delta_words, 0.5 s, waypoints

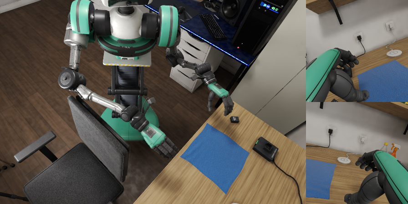R 140 762 312, 63 76 -17, 43 -52 -74, 74, tips 15 2 124, 21 91 126, 4 91 125, -12 92 122, -27 93 108. L 385 746 491, 11 78 -62, -63 53 56, 67, tips 15 -6 125, 21 -88 126, 4 -89 125, -12 -89 122, -27 -86 110. Camera 1758, 7 82 57, 100 -9 0

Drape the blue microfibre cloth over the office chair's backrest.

R right 99 down 65 away 19 tipnear 14 ccw 9 tipleft 15t500500500i500500500m500500500r500500500l500500500 L left 9 down 73 near 3 tipaway 10 ccw 4 tipright 11 open 1t500500500i500500500m500500500r500500500l499497499
